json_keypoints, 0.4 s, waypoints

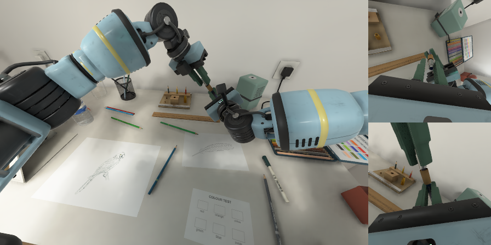R 704 -50 125, 95 29 -7, 27 -73 63, 10. L 685 -7 177, 22 -60 -77, -43 -77 47, 21. Base. Camera 257 10 369, 73 9 -68, 12 -99 0
{"right": {"points": [589.3, -84.8, 133.4, 699.9, -39.2, 116.1, 707.8, -60.8, 134.7]}, "left": {"points": [659.5, 64.2, 270.1, 676.4, -23.1, 187.0, 694.3, 8.5, 167.6]}, "base": [0.0, 0.0, 0.000]}

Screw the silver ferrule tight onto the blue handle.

{"right": {"points": [589.5, -84.8, 133.0, 701.4, -42.7, 118.7, 706.7, -57.3, 131.3]}, "left": {"points": [659.6, 64.1, 270.6, 693.3, -21.3, 190.6, 677.2, 6.6, 164.7]}, "base": [-0.2, 0.3, 0.000]}
